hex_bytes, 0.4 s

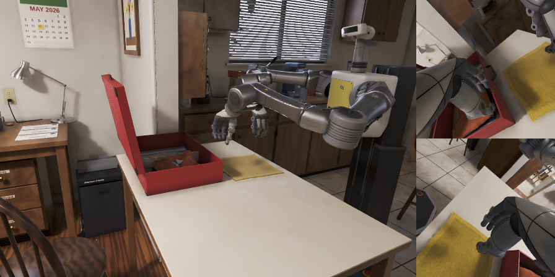R 233 343 1195, -6 99 8, 41 10 -91, 36, tips 14 25 134, 25 77 135, 6 77 136, -11 77 131. L 77 340 1081, -7 100 6, 41 8 -91, 36, tips 14 -25 134, 25 -77 135, 7 -77 135, -12 -77 132. Base. Camera 522, 1 30 95, 100 -3 0

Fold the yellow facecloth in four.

9A19D68F67A983C847A7380080080080080080080080080080080080098792D8FB7DE85584FA88800800800800800800800800800800800800800800800
